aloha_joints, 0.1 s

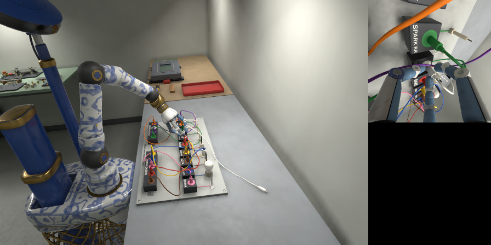R joints -60 11 -15 121 -47 48 104, 446 187 71, 53 -30 -79, 72 -34 61, 23, tips 0 -19 147, 17 9 146, -17 9 146. Torso joints 432. Base. Camera 413 -753 702, 4 85 -52, 99 -9 -7
[-1.042, 0.189, -0.261, 2.108, -0.820, 0.846, 1.812, 0.16, 0.000, -0.019, 0.147, 0.017, 0.009, 0.146, -0.017, 0.009, 0.146, 0.432, 0.000, 0.000, 0.000]

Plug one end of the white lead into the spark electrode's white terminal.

[-0.977, 0.172, -0.252, 2.063, -0.668, 0.841, 1.631, 0.16, 0.000, -0.020, 0.146, 0.018, 0.010, 0.146, -0.017, 0.009, 0.146, 0.432, 0.000, 0.000, 0.000]
